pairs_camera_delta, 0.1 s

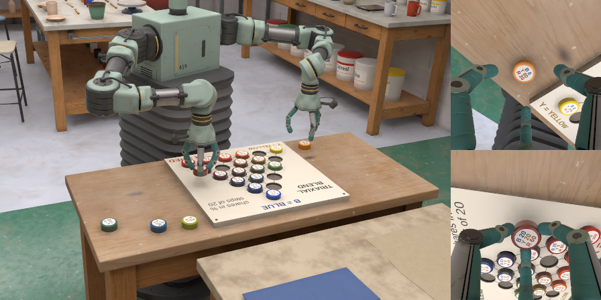R -76 54 1736, -4 91 41, -3 -41 91, 40, tips 0 -27 145, 24 14 146, -25 14 146. L 289 -67 2050, -3 91 42, 24 41 -88, 91, tips 0 54 146, 46 -27 146, -46 -26 146. Base. Camera 853, 4 -91 -42

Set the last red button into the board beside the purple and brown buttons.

R: position x=+41 y=-23 z=+66 rotation rx=+0.9 ry=-11.7 rz=-5.6 grip=-15 thumb thumb_x=+0 thumb_y=+13 thumb_z=-5 index index_x=-15 index_y=-8 index_z=-6 middle middle_x=+15 middle_y=-9 middle_z=-6 | L: position x=+0 y=+0 z=+0 grip=+1 thumb thumb_x=+0 thumb_y=+0 thumb_z=+0 index index_x=+0 index_y=+0 index_z=+0 middle middle_x=+0 middle_y=+0 middle_z=+0 | base forward=+0 left=+0 turn_left=+0.0
